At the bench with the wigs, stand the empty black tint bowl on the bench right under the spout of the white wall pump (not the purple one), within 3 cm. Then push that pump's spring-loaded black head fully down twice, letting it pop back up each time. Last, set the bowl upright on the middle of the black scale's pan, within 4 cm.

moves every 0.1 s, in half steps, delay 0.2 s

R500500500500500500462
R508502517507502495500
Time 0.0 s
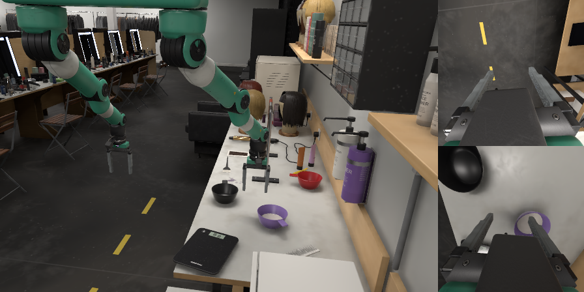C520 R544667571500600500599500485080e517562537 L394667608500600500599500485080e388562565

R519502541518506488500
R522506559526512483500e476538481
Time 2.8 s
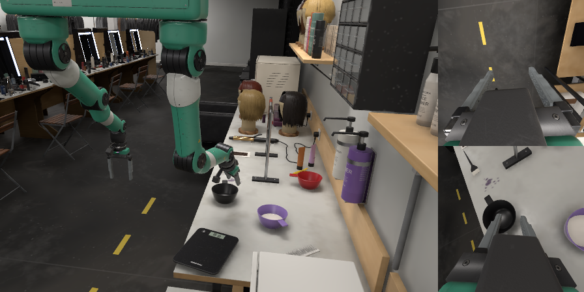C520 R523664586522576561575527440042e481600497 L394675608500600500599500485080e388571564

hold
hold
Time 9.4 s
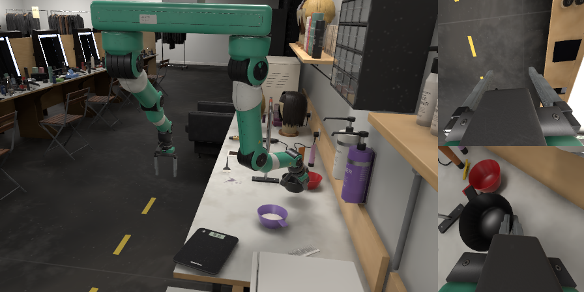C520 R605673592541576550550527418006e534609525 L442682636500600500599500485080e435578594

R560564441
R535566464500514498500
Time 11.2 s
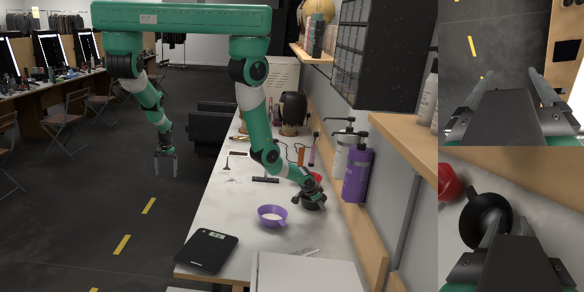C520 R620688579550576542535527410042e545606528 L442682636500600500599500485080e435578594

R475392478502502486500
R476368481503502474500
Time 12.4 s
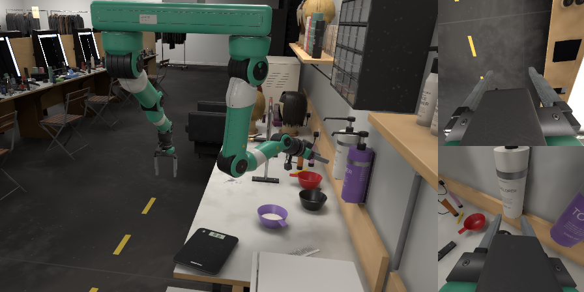C520 R613626574581540542541511409042e516609510 L442682636500600500599500485080e435578594

R501340504506500467500
R515342512506500467500
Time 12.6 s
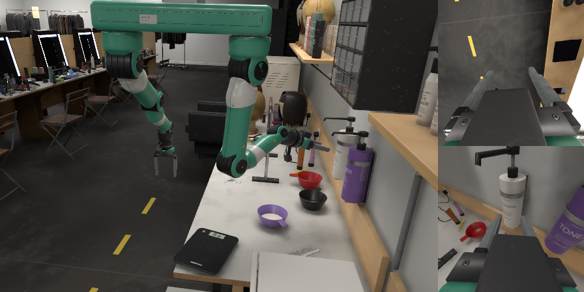C520 R612613574585532541541508409042e515608509 L442682636500600500599500485080e435578594

R543356524508500467500
R570376536506500471500
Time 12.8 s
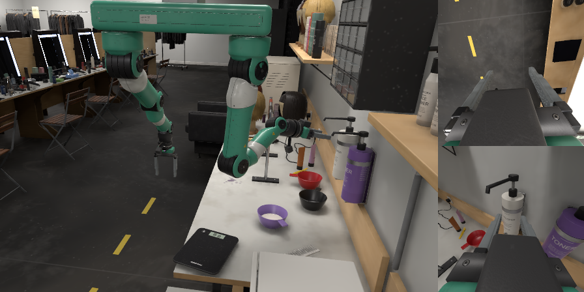C520 R612601575588524542542506409042e516608509 L442682636500600500599500485080e435578594

R599414546503502480500
R614448552500504488500
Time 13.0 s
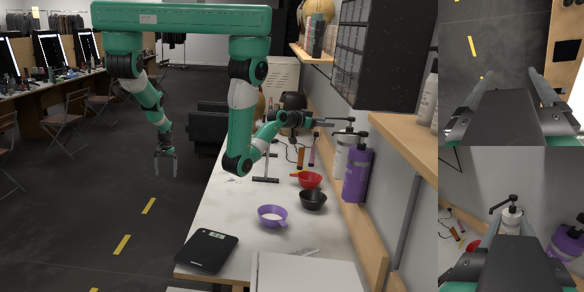C520 R615589577589515542542504409042e520609513 L442682636500600500599500485080e435578594

R612478549497504494500
R597494541499504494500
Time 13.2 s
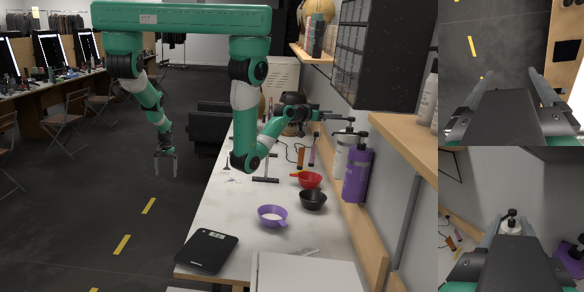C520 R623582580590510542542502409042e527609520 L442682636500600500599500485080e435578594

R565500527
hold
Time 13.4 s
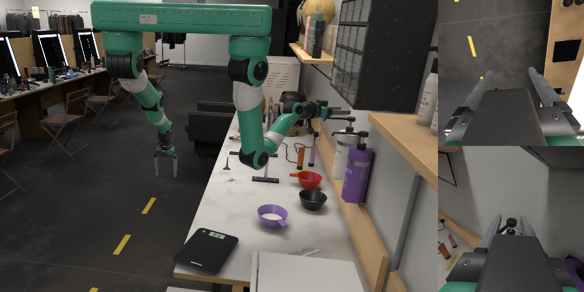C520 R631580584591509541541501409042e535608526 L442682637500600500599500485080e435578594

hold
hold
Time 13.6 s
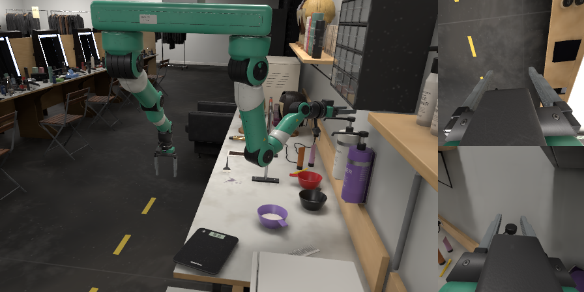C520 R638580587591507540540500408042e540607529 L442682636500600500599500485080e435578594

hold
R506508501500500500460
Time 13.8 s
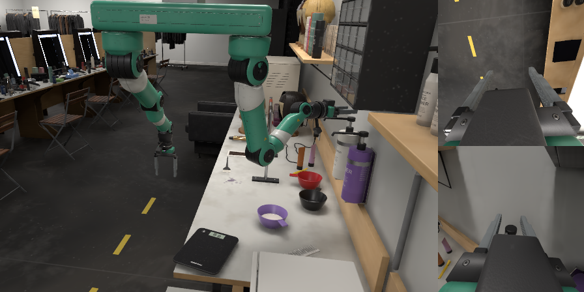C520 R639580587591507540540500408042e541607530 L442682636500600500599500485080e435578594

R512516502500500500460
R516520502500500500460
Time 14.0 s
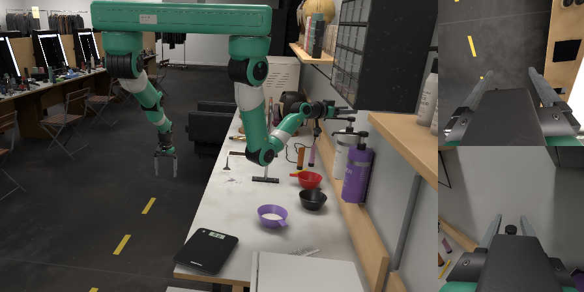C520 R639580587591507540540500408042e541607530 L442682636500600500599500485080e435578594

R516520502
R512520502
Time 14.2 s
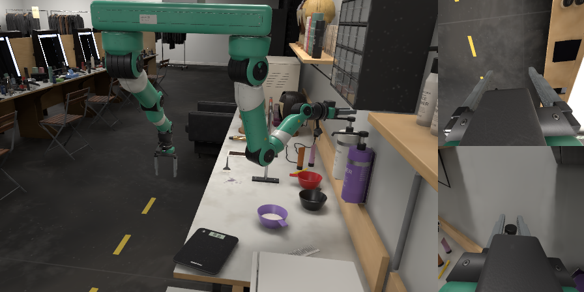C520 R640581587591507540540500408026e541607530 L442682636500600500599500485080e435578594

R506520501
R502522500
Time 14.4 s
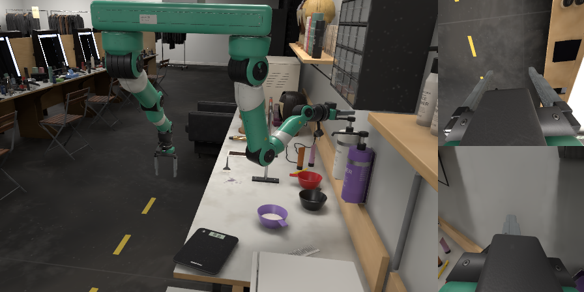C520 R641583587591507540540500408000e541607530 L442682636500600500599500485080e435578594

R500524500
R500524500
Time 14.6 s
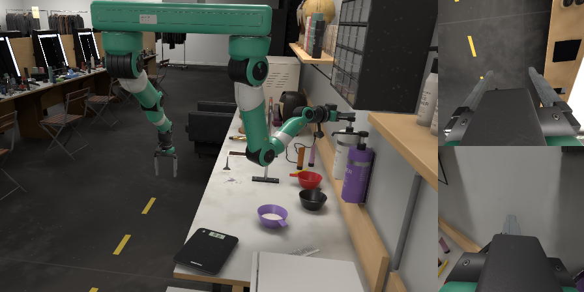C520 R642585587591507540540500408000e541607530 L442682636500600500599500485080e435578594

R500528500
R500528500
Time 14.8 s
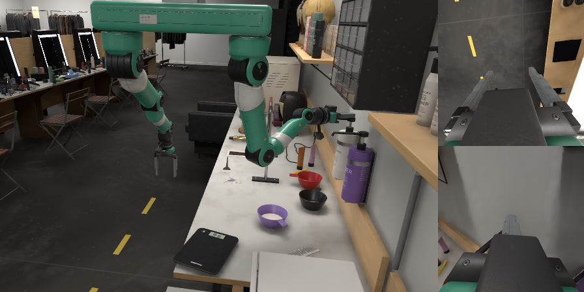C520 R642586587591506540540500408000e541607530 L442682636500600500599500485080e435578594

R500530500
R500532500
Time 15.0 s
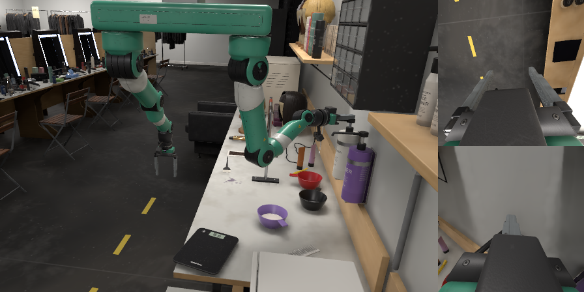C520 R642588587591506540540500408000e540607529 L442682636500600500599500485080e435578594

R500532500
R500528500497500504500
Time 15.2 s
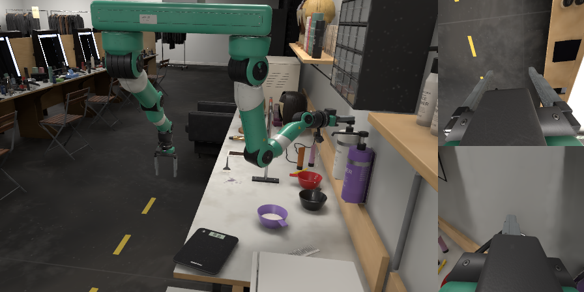C520 R642589587591505540540500408000e539607529 L442682636500600500599500485080e435578594

hold
hold
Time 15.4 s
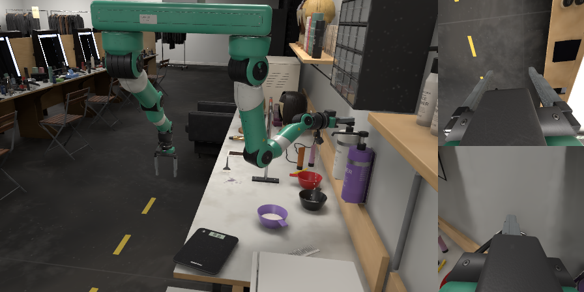C520 R642590587592505540540500408000e539607528 L442682636500600500599500485080e435578594

hold
R500504500
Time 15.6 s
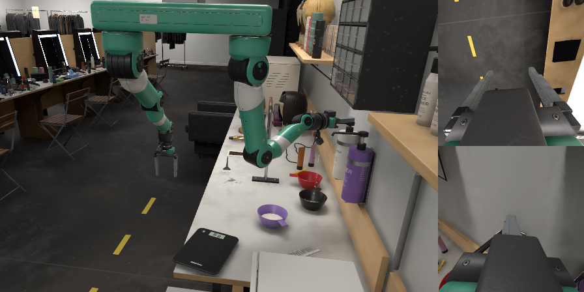C520 R642590587592504540540500408000e539607528 L442682636500600500599500485080e435578594

R500486500
R500466500
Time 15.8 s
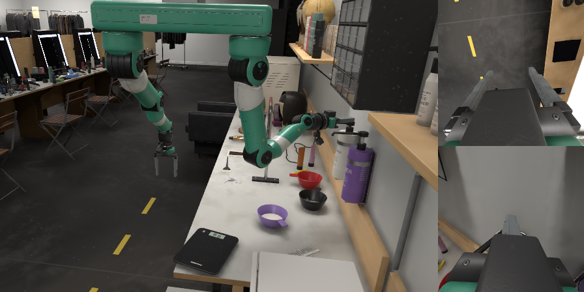C520 R642590587592504540540500408000e539607528 L442682636500600500599500485080e435578594

R500458500
R500466500
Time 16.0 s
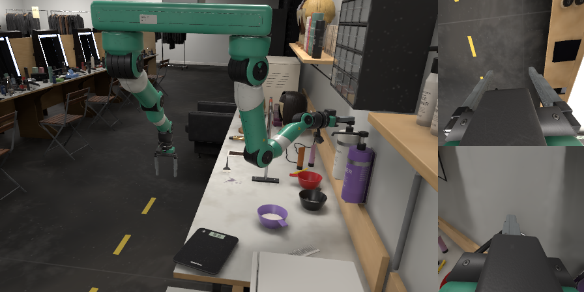C520 R642589587591505540540500408000e539607528 L442682636500600500599500485080e435578594

R500480500
R500498500
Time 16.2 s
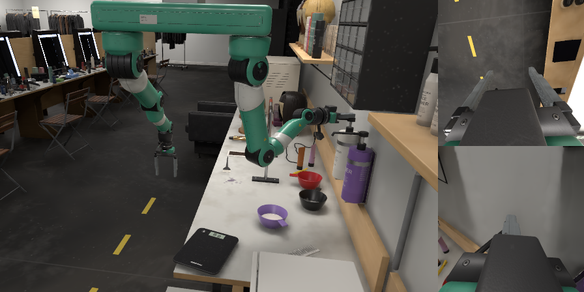C520 R642585587591506540540500408000e540607529 L442682636500600500599500485080e435578594

R500512500
R500520500
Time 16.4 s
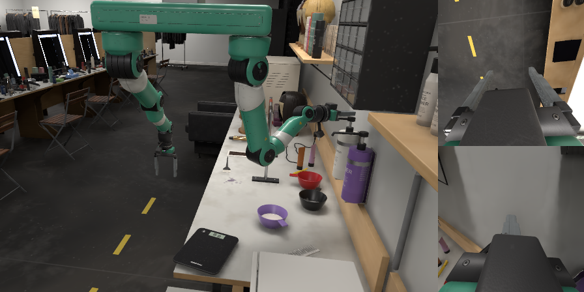C520 R642584587591507540540500408000e541607530 L442682636500600500599500485080e435578594

R500524500
R500524500
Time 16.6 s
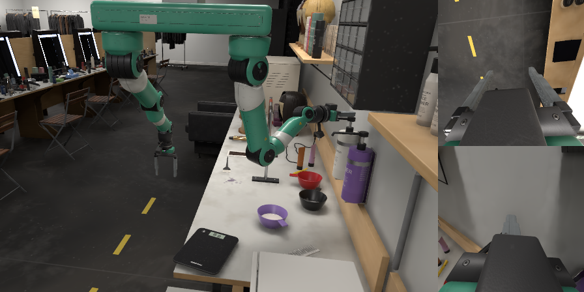C520 R642585587591507540540500408000e541607530 L442682636500600500599500485080e435578594

R500528500
R500530500
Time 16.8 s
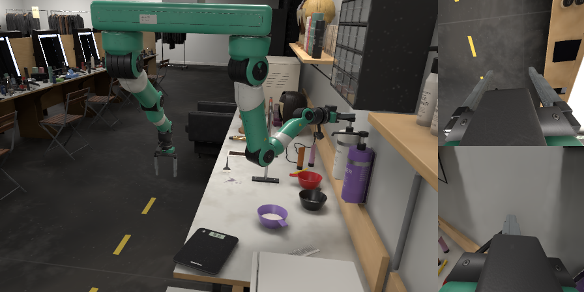C520 R642586587591507540540500408000e541607530 L442682636500600500599500485080e435578594

R500532500
R500532500
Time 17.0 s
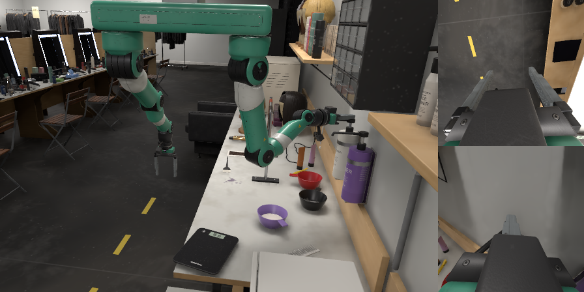C520 R642588587591506540540500408000e540607529 L442682636500600500599500485080e435578594

R500532500
R500528500
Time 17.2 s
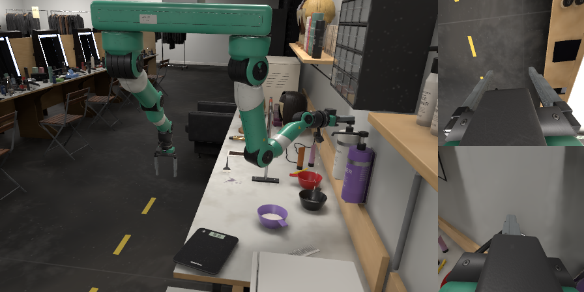C520 R642589587591506540540500408000e539607529 L442682636500600500599500485080e435578594

hold
hold
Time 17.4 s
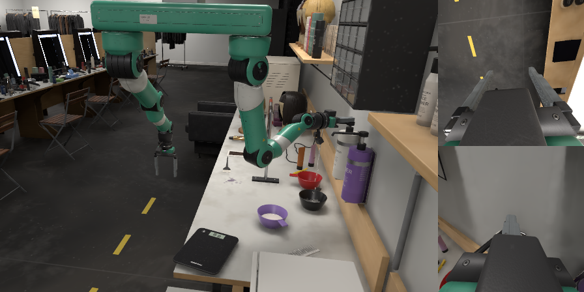C520 R642590587591505540540500408000e539607528 L442682636500600500599500485080e435578594

hold
hold
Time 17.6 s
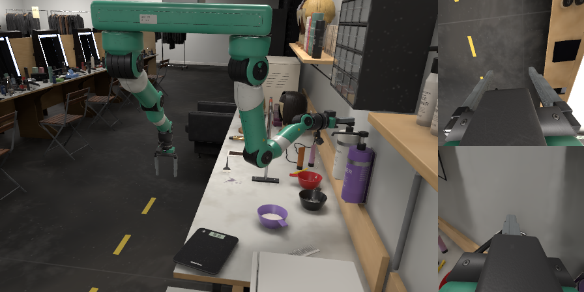C520 R642590587592504540540500408000e539607528 L442682636500600500599500485080e435578594

R500506500
R500488500
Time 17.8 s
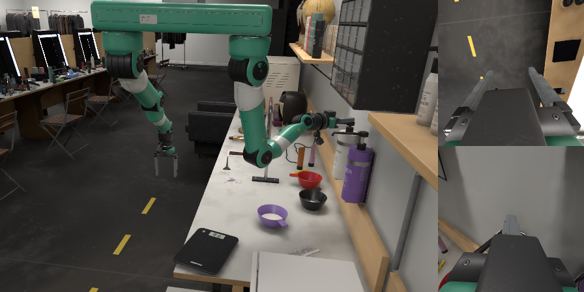C520 R642590587592504540540500408000e539607528 L442682636500600500599500485080e435578594

R500468500
R494456497
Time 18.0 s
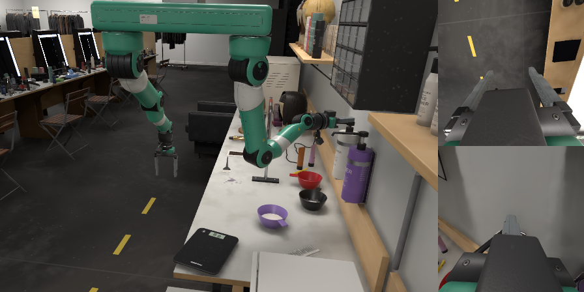C520 R642590587592504540540500408000e539607528 L442682636500600500599500485080e435578594

R470452486
R437452471
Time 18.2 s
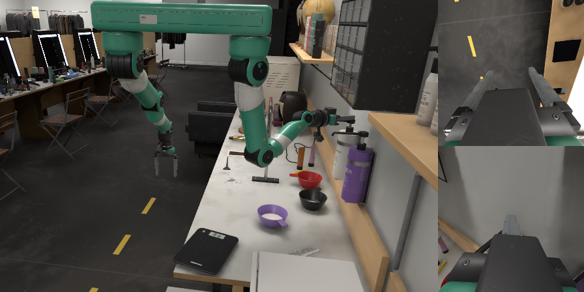C520 R642587587591506540540500408000e540607529 L442682637500600500599500485080e435578594

R405462459
R388484451502498502500
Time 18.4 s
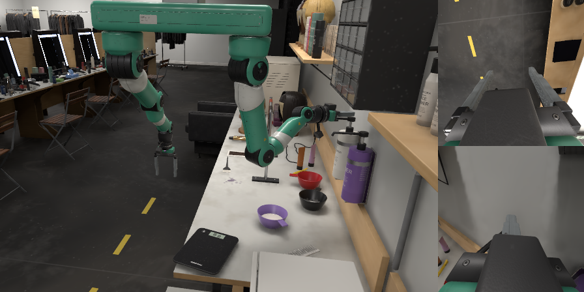C520 R640583586591507540540500408000e540607529 L442682636500600500599500485080e435578594

R394532451501498510500
R411578458498498518500
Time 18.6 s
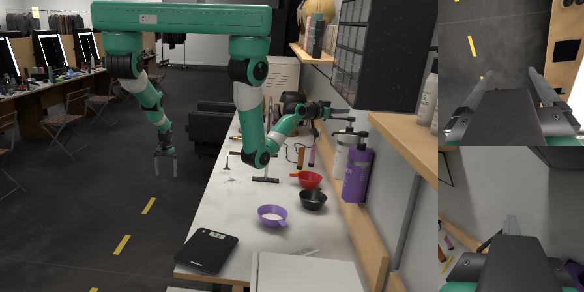C520 R632580583591507540540500408000e537608527 L442682636500600500599500485080e435578594

R440618468497498524500
R461640477497498526500
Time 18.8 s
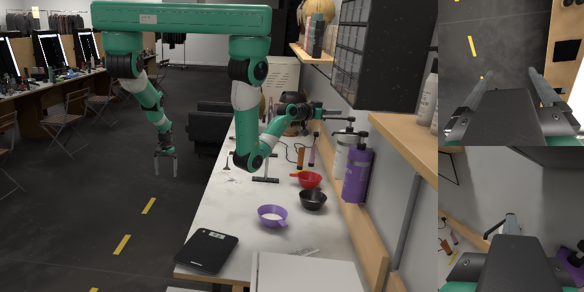C520 R623583579591510541541501409000e530609522 L442682636500600500599500485080e435578594

R478652485496498528500
R487656488496498530500
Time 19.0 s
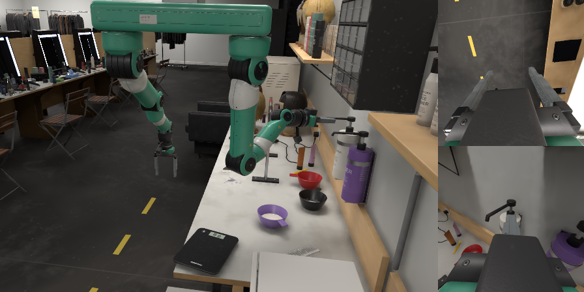C520 R618592577590516541541503409000e523609516 L442682636500600500599500485080e435578594

R491656491495498534500
R491658493497496538500
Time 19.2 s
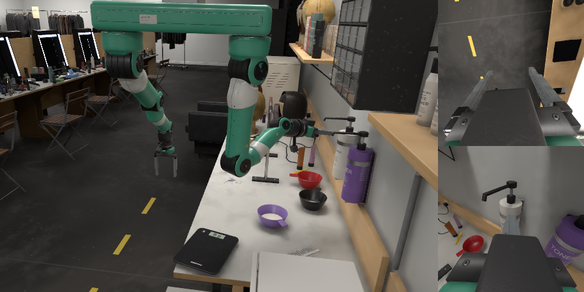C520 R616605575588523541541505409000e519609512 L442682636500600500599500485080e435578594

R491658493496496542500
R491658493496496546500
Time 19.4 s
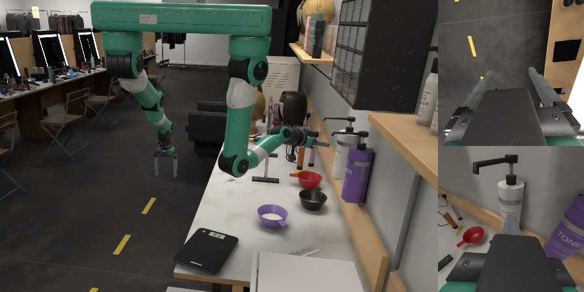C520 R616617575585532542541508409000e517609511 L442682636500600500599500485080e435578594

R491652493494496548500
R491646493493496550500
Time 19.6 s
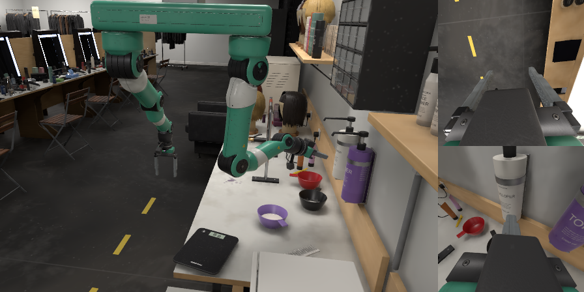C520 R615630574580542542541512410000e517609511 L442682636500600500599500485080e435578594

R489636492493494552500
R487624494495494552500
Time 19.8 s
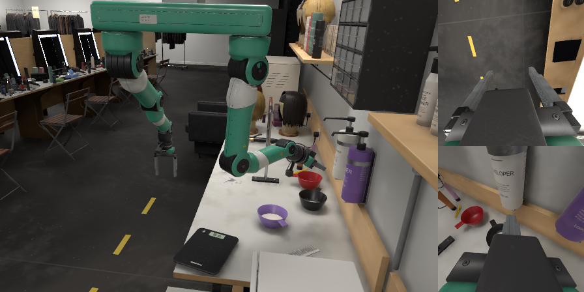C520 R615640574576550542540516410000e518609513 L442682636500600500599500485080e435578594

R489602494496496546500
R490580497497496538500
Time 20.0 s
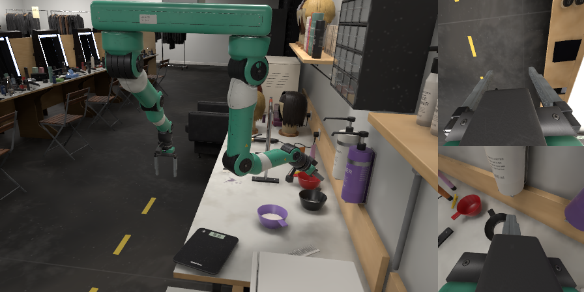C520 R614654573565563542539521410000e521609515 L442682636500600500599500485080e435578594

R492550497497498524500
hold
